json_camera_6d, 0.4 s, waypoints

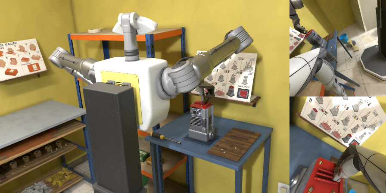R 377 31 1669, 13 97 22, 83 -23 51, 0, tips 18 41 123, 19 60 124, 6 47 77, -11 44 69. L -135 178 1748, 8 95 31, -93 -4 36, 74, tips 9 10 133, 16 -112 134, 6 -47 81, -11 -43 72. Base. Camera 817, -8 -95 -31
{"right": {"position": [0.377, 0.031, 1.669], "rotation": [-0.541, -0.113, 0.833, 0.830, -0.230, 0.508], "gripper": 0.000, "thumb": [0.018, 0.041, 0.123], "index": [0.019, 0.060, 0.124], "middle": [0.006, 0.047, 0.077], "ring": [-0.011, 0.044, 0.069]}, "left": {"position": [-0.135, 0.178, 1.748], "rotation": [-0.356, 0.320, -0.878, -0.931, -0.044, 0.361], "gripper": 0.074, "thumb": [0.009, 0.010, 0.133], "index": [0.016, -0.112, 0.134], "middle": [0.006, -0.047, 0.081], "ring": [-0.011, -0.043, 0.072]}, "base": [0.000, 0.000, 0.000]}

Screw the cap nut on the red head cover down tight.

{"right": {"position": [0.377, 0.032, 1.669], "rotation": [-0.335, -0.160, 0.929, 0.932, -0.201, 0.301], "gripper": 0.000, "thumb": [0.019, 0.051, 0.119], "index": [0.021, 0.050, 0.120], "middle": [0.007, 0.047, 0.075], "ring": [-0.011, 0.045, 0.066]}, "left": {"position": [-0.135, 0.178, 1.748], "rotation": [-0.356, 0.320, -0.878, -0.931, -0.043, 0.362], "gripper": 0.074, "thumb": [0.009, 0.010, 0.133], "index": [0.017, -0.113, 0.134], "middle": [0.006, -0.047, 0.081], "ring": [-0.011, -0.043, 0.072]}, "base": [0.000, 0.000, 0.000]}
